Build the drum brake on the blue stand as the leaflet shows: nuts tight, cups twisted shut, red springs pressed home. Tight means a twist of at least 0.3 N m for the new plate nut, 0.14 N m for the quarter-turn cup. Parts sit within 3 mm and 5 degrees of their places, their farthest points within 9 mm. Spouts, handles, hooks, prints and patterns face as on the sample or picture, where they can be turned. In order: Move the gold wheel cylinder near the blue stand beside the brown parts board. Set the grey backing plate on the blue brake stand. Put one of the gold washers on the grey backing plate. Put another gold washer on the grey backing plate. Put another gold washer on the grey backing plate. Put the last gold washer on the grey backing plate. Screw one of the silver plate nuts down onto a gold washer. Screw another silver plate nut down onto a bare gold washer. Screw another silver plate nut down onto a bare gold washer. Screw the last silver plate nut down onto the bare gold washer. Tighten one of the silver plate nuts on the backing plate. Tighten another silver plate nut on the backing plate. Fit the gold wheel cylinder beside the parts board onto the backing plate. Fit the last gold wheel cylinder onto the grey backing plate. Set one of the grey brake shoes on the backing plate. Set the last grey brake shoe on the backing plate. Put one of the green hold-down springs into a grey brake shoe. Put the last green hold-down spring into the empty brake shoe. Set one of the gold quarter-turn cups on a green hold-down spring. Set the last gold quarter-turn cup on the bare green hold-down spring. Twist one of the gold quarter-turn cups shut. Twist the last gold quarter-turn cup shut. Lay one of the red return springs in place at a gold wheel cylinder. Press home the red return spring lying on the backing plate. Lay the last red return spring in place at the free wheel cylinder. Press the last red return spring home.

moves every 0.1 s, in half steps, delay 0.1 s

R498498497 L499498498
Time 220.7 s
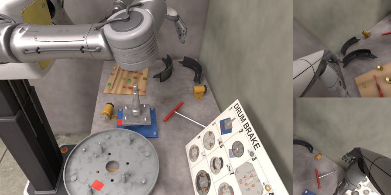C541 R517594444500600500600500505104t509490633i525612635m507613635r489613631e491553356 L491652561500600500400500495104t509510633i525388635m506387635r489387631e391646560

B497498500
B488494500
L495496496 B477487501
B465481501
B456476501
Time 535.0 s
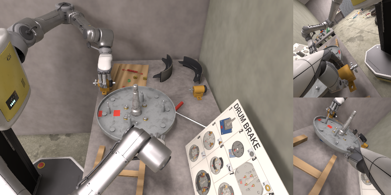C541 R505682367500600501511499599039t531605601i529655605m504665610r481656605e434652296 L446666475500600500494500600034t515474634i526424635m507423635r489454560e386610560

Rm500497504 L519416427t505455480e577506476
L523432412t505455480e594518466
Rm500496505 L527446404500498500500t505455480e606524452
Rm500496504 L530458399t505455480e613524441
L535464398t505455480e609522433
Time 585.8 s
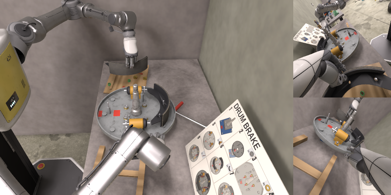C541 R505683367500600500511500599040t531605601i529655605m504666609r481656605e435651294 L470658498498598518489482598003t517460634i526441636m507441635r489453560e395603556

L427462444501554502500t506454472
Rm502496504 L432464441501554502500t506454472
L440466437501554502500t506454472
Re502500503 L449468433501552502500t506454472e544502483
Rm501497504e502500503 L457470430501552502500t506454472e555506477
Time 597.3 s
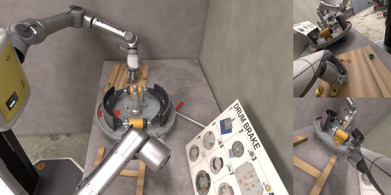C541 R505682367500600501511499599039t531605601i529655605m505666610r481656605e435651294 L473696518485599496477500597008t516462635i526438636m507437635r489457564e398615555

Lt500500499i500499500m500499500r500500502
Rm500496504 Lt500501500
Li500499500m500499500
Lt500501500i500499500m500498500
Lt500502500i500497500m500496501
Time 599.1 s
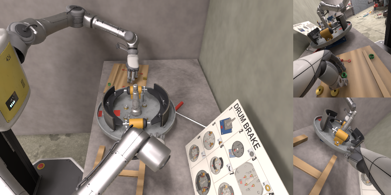C541 R505682367500600501511499599039t531605601i529655605m505666610r481656605e435651294 L473695518485599496477500597025t515469635i525430635m507426636r489457571e398614555

Rm499496505 L498446497m500503499
L499450498m500503499
L499460498
Rm500496504 L499476498500500500500
Rm500497503 L499488498
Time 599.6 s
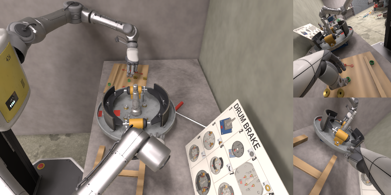C541 R505682367500600501511499599039t531605601i529655605m504666610r481656605e435651294 L473684518485599497477500597023t515469635i525430635m507429635r489457571e396609556

Rm500497504
Rm500496504
Rm500497504
Rm499495505
Rm499497503 L499500498
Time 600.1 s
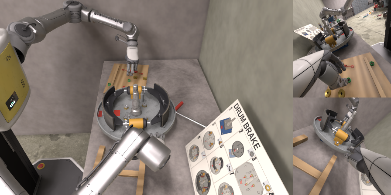C541 R505682367500600501511499599039t531605601i529655605m505666610r481656605e435651294 L473683518485599497477500597023t515469635i525430635m507429635r489457571e396609556

L499514498
Rm500496504 L497532500
L497544500
L497544500
L498540497e513520493
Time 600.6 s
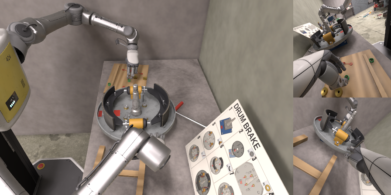C541 R505682367500600501511499599039t531605601i529655605m505666610r481656605e435651294 L473692518485599496477500597023t515469635i525430635m507429635r489457571e397613555

Rm499496504 L499532498
L499520498
hold
hold
Lt500498499m499500500
Rm500496505 Lt501494499i500504500m499504500
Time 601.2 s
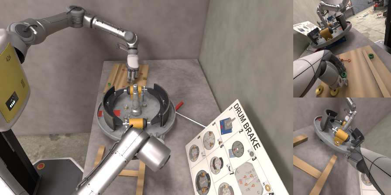C541 R505682367500600501511499599039t531605601i529655605m504666610r481656605e435651294 L473696518485599496477500597023t515469634i525430635m507430635r489457571e398615555

Lt501495500
Li500505500m500504500
Lt500497500i500505500m500504500
Lt501496500i500505500m500504501
Lt500501500i500500499m500504501
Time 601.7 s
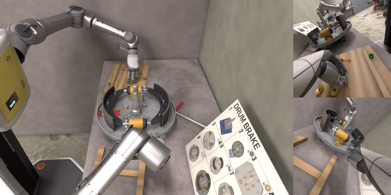C541 R505682367500600501511499599039t531605601i529655605m505666610r481656605e435651294 L474696518485599496477500597011t516463634i526437636m507436635r489457571e398615555

Lt500501500i500499500m500504501
Lt500498500i500501500m501500500
Lt501492498i499504500m500501499
Rm499495505 Lt501488496i499506498m500502498r500500497
Lt501487496i499506498m499505498
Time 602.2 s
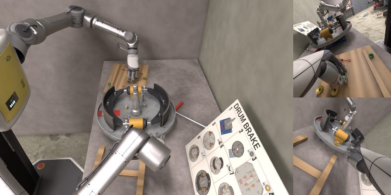C541 R505682367500600501511499599039t531605601i529655605m505666610r481656605e435651294 L473696518485599497477500597008t517462634i526437636m507437635r489457569e398615555

Lt501489497r500500497
Lt501490497i499507498r500500497
Lt501490497r500500497
Lt501490497r500500497
Lt501490497r500499497
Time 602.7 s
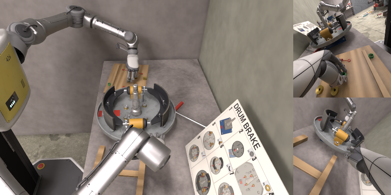C541 R505682367500600501511499599039t531605601i529655605m505665610r481656605e435651294 L473696518485599497477500597008t517461634i526438636m506438635r489457565e398615555

L499498498t501490497r500499497
L498484497t501490497
L499464491t500490497r500499498
L500444470t500490497
Rm500496504 L503434446t500490497r500499499
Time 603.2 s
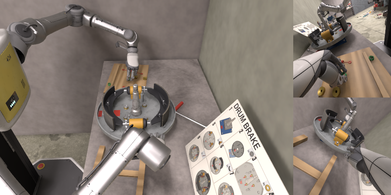C541 R505682367500600501511499599039t531605601i529655605m505665610r481656605e435651294 L474690516485599497477500597007t517461634i526438636m506438635r489455561e397612555

L506430419t500490497r500498499
L509432400t500490497e527476490
Rm500496505 L508434388t500490497
L504434386t500490497
L498436385t500490497
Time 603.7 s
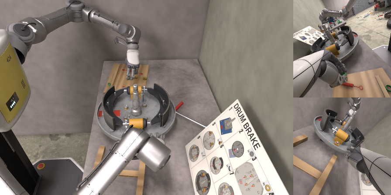C541 R505682367500600501511499599039t531605601i529655605m505666610r481656605e435651294 L476672489485599497477499597007t517461634i526438636m506438635r489453560e403606553

L492438387t500490497
Rm499496505 L484442386t500490497e542488479
L475446384t500490497e541488478
L464452385t500490497e538486477
Rm499495505 L457454386t500490497
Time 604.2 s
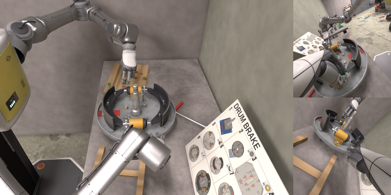C541 R505682367500600501511499599039t531605601i529655605m505666610r481656605e435651294 L470658459485599497477499597007t517461634i526438636m506438635r489453560e412602548

Rm499494506 L449458389t500490497
Rm499495505 L446460391t500490497m500503499
Rm499496504 L447466400t500490497
L453472411t500490497
L467490440t500490497m500504498
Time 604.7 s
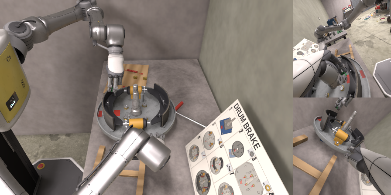C541 R505682367500600501511499599039t531605601i529655605m505666610r481656605e435651294 L458649434485599497477499597008t517461634i526438636m506438635r489453560e423600541

L483510470t500490497
L493516490t500490497
Lt500490497
L497500500498500501500t500490497
Lt500490497
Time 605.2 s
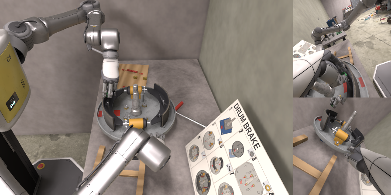C541 R505682367500600501511499599039t531605601i529655605m505666610r481656605e435651294 L457652432485599497477500597007t517461634i526438636m506438635r489453560e426602539

Lt500490497
Lt500490497
Lt500490497
Rm499495505 Lt500490497
Lt499490497
Lt499490497
L498500501t499490497
Rm499495506 L500502503t499490497i498507497
Lt499490497
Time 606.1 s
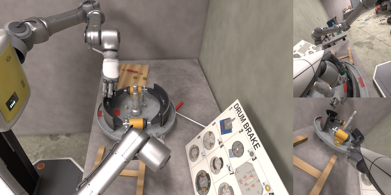C541 R505682367500600501511499599039t531605601i529655605m505666610r481656605e435651294 L457652432484599496477500597007t517462634i526438635m506438635r489453560e425603539

Lt499490497m500503499
Lt499490497
Lt499490497
Rm500495505 L497504500t499490497
L497520500t499490497e504508499
L496536498t499490497e502518496
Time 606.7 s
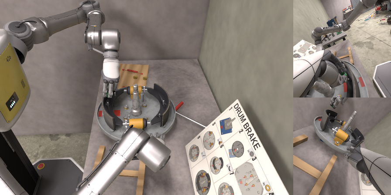C541 R505682367500600501511499599039t531605601i529655605m505665610r481656605e435651294 L457653432484599496477500597008t517462634i526438635m506438635r489453560e425603539

L499544498t499490497
L499542498t499490497
L497540500t499490497
L497534500t499490497
Rm499496505 L497528500t499490497
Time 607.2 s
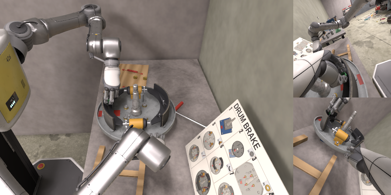C541 R505682367500600501511499599039t531605601i529655605m505665610r481656605e435651294 L457665432484599496477500597008t517462634i526438635m506438635r489453560e425610539

L497518500t499494498i499504499m500502499
L497510500t500499500i500501500m500501500
Lt500501500i500499500m500499500
Rm499496504
Lt500500499i500499499m500498500
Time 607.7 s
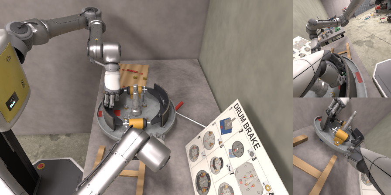C541 R505682367500600501511499599039t531605601i529655605m505666610r481656605e435651294 L457667432484599496477500597010t516464634i526436635m506438635r489453560e425611539

Lt500501500i500499500
Lt499504500i500495500m500494501
L499498498t499505500i500495500m500492501r500502504
Rm499495505 Lt499503500m501492501r500503507
Lm501494501r500503507
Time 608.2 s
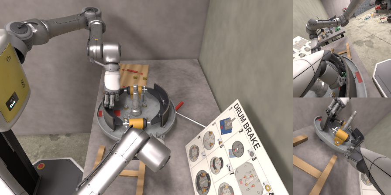C541 R505682367500600501511499599039t531605601i529655605m505666610r481656605e435651294 L457667432484599496477500597021t515468634i526431635m506431635r489455564e425611539

Lr500501506
Lr500500504
hold
L497498500m500499501
Lr500500501
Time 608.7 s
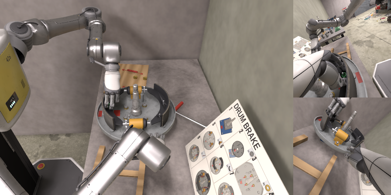C541 R505682367500600501511499599039t531605601i529655605m505666610r481656605e435651294 L457667432484599496477500597022t515468634i526431635m507429636r489456571e425611539

Lm500500501
Rm499495506
Lm500501500
Lm500501500
L498492501m500502500
L498472501
L497450510500500497500t500501500i500499501m500500499
L494434526
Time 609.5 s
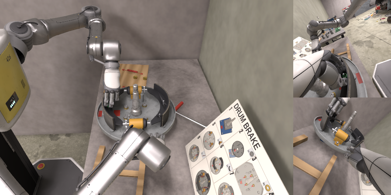C541 R505682367500600501511499599039t531605601i529655605m505666610r481656605e435651294 L457662433485599496477500597022t515468634i526430635m507431636r489456571e425608540

Rm500495505 L488440555501500494500m500499500
L483462592501500492500
L477488621502500489500e388454567
L474506635503500488500e373454563
Rm499496505 L474516635503500488500e372456551
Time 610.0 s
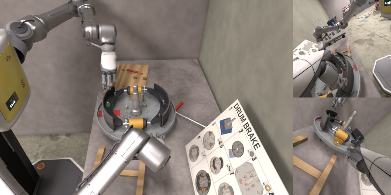C541 R505682367500600501511499599039t531605601i529655605m505665610r481656605e435651294 L452655460495600498477501597023t515469634i526430636m507430636r489456571e401595554

L475526632505500489500e378456537
L476532634506500488500
Rm499497504 L475540632506500488500
Rm499496504 L477544628505500489500
Rm500495505 L478552620505500489500
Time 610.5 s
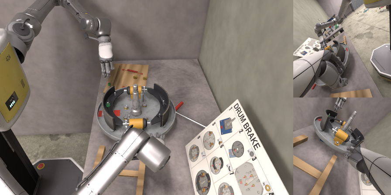C541 R505682367500600501511499599039t531605601i529655605m504666611r481656605e435651294 L447663491505600500477501597023t515469634i526430636m507430636r489456571e372584559

Rm500494506 L481560603505500489500
Rm500496504 L486570572
L491572541503500498500
L496562518
Rm499496503 L498542504
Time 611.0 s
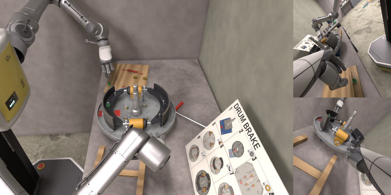C541 R505682367500600501511499599039t531605601i529655605m505665610r481656605e435651294 L444682508509600502476501597023t515469634i526430636m507430636r489456571e367584560

L496520498
Rm499496504
Rm499498503
hold
Rm499496505
hold
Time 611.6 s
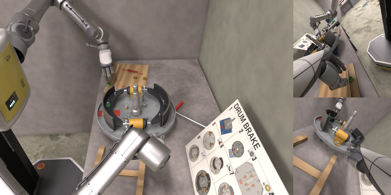C541 R505682367500600501511499599039t531605601i529655605m505666610r481656605e435651294 L444683508509600502476500597023t515469634i526430636m507430636r489456571e368586560

hold
Rm500496505
L500498497
L500496497
Rm499497504
Rm499497503
hold
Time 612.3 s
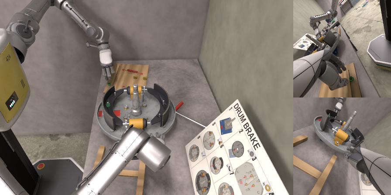C541 R505682367500600501511499599039t531605601i529655605m505665611r481656605e435651294 L444683508509600502476500597023t515469634i526430636m507430636r489456571e368586560

L499500498
L499516498
L497534500500502497500
L498544501
Rm499498500 L498544501
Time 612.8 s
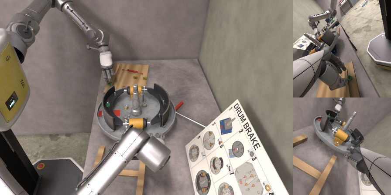C541 R505682367501600501511498599039t531605601i529655605m505664612r481656605e435651294 L444690508511599502477500597023t515469634i526430636m507430636r489456571e370589561

L499538498
Rm499498500 L497534500
Rm499497502 L498520497
Rm499499499 Lt500499500i500503500m500501501
Rm500500499 Lt501495500i500506500m500502502
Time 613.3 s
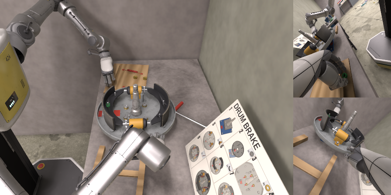C541 R505682367500600501511499599039t531605601i529655605m504665608r481656605e435651294 L444695508511599502477501597021t515469634i526431636m507432634r489456571e372593561

Rm500502498 L497506502i500507500m500502502
Rm500497504 Lt501495500i499507499
Rm500496505 Lt501496500i499507499m500503501
Rm500500501 Lt500501500i500503500
Rm500500501 Li500501500
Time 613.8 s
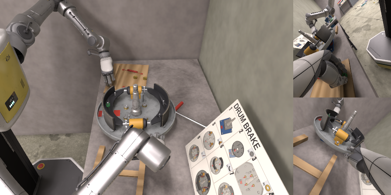C541 R505682367500600500511500599039t531605601i529655605m504666608r481656605e435651294 L444695507511599502477501597011t516464635i526439636m507436634r489456571e372593561

Rm500499502 Lt500500499m500502501
Rm500496505 Lt500499500
Rm501498503 Lm500502502
Rm501498504
Rm500496505 Lm500502502
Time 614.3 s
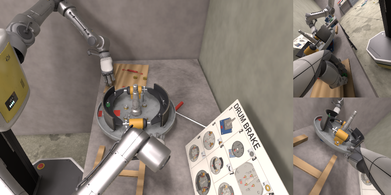C541 R505682367500600501511499599040t531605601i529655605m505667609r481656605e435651294 L444695507511599502477501597011t516466635i526439636m507438634r489456571e372593561

Rm500496505 Lt500496499i500502499m500498501
Lt501492498i499504499m500500499r500500499
Rm500497503 Lt501488497i499506498m500502499r500500497
Rm500498502 Lt501488497i498506498m500504500
Lt501489497i499507498m500503500r500500497
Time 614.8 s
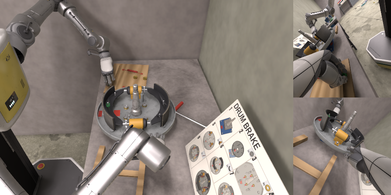C541 R505682367500600501511499599039t531605601i529655605m505666610r481656605e435651294 L444695508511599502477501597008t516463634i526440636m507437633r489456569e372594561

Rm500497503 Lt501490497r500500497
Lt500490497r500500497
Lt500490497r500500497
Lt500490497r500499497
Lt500490497r500499497
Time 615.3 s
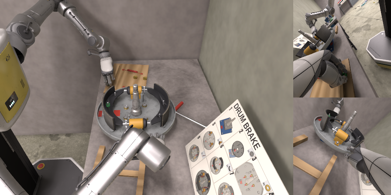C541 R505682367500600501511499599039t531605601i529655605m505666610r481656605e435651294 L444695508511599502477501597007t516463634i527440636m507438633r489456564e372594561

L500490500t500490497r500499497
L504470499t500490497
Rm499496504 L527450486500502500500t500490497m500504499r500499498
L551440468500506500500t500492498e532500496
L574438452500510500500t500494498i498506498m500503499r500499499e560518494
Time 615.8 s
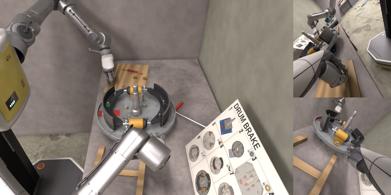C541 R505682367500600501511499599039t531605601i529655605m504665610r481656605e435651294 L449687505511599502479500598006t517461634i527440636m507438634r489454560e374592561

Rm500497504 L590438444500512500500t500494498e579530490
Rm500496505 L597438439500512500500t500493498e590536484
Rm500497504 L597438437500510500500t500492498m500503499e597530477
L593438435500510500500t500490497i498507497m500504498e599528470
L591442431500512500500t500490497e603528462
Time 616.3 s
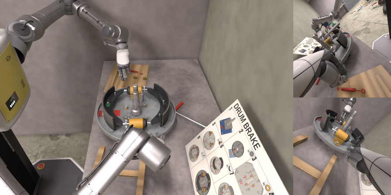C541 R505682367500600501511499599039t531605601i529655605m505666610r481656605e435651294 L474672490510599501489500599006t517462634i526441636m507438634r489454560e395599556

L589444425502512499500t500490497e603526455
Rm499497503 L587448419500512497500t500490497e606518445
L583452413499512498500t500490497e605508436
L579454408500512500500t500490497e603510428
L573458403502512499500t500490497e600506420
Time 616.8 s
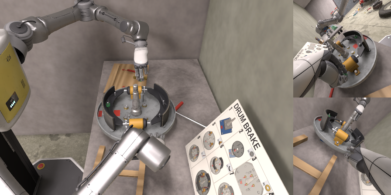C541 R505682367500600501511499599039t531605601i529655605m505666610r481656605e435651294 L499658467510600500501500600006t517462634i526441635m507438634r489454560e422603542

L568462399500512497500t500490497e597502415
L565466396499512498500t500490497e591502407
L565464396499512498500t500490497e585500399
L558472403500512497500t500490497e575496399
L549476415500510497500t499490497
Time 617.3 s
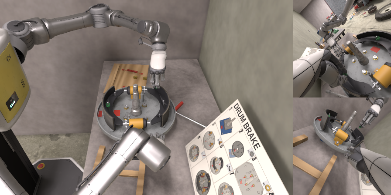C541 R505683367500600501511499599039t531605601i529655605m505666609r481656605e435651294 L515650441510600499513500599006t517462634i526441635m507438634r489454560e444602518

Rm499496504 L532494442499506498500t499490497
L516510471499504498500t499490497
Rm499496505 L505516494t499490497m500505498
Lt499490497
Lt499490497
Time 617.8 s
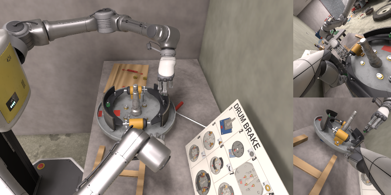C541 R505682367500600501511499599039t531605601i529655605m505666610r481656605e435651294 L519651435510599498515500599006t517462634i526441635m507439635r489454560e449603509

Lt499490497
Rm499497504 Lt499490497
Rm500497503 Lt499490497
Rm500495505 Lt499490497
Rm499496504 Lt499490497
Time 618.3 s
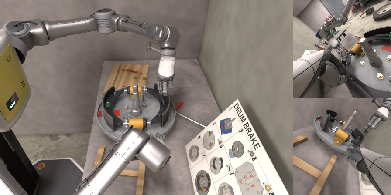C541 R505682367501600501511499599039t531605601i529655605m505664612r481656605e435651294 L519651435510599498515500599006t517462634i526441635m507439635r489454560e449603509

Rm499497502 Lt499490497
Rm499498501 Lt499490497
Rm500498500 Lt499491497
L497500502t499491497m499505497
Rm500497500 Lt499490497
Rm500496503 Lt499490497i498506498
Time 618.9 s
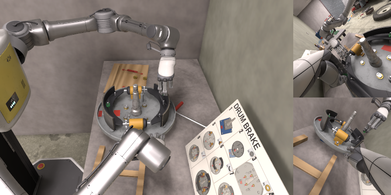C541 R505683367500600501511499599039t531605601i529655605m505665609r481656605e435651294 L519652435510599498515500599006t516462634i526441635m506439634r489454560e449603510

Rm499500500 Lt499490497
Rm499501499 Lt499490497
L498504501t499490498
Rm500500501 L497520502t498491498
L496536501t498491497
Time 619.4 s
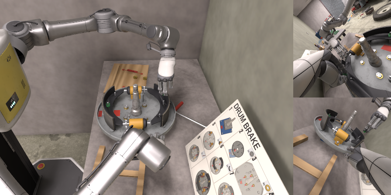C541 R505683367500600500511500599040t531605601i529655605m504667607r481656605e435651294 L519654435510599498515500599006t516462635i525440636m506439634r489454560e449604510

Rm500498502 L496542501t498490497
Rm500496504 L497540500t498490497
Rm500495507 L497538500t498490497
Rm500498503 L496534501t498490497
Rm500496505 L497528502t498490497e504510492
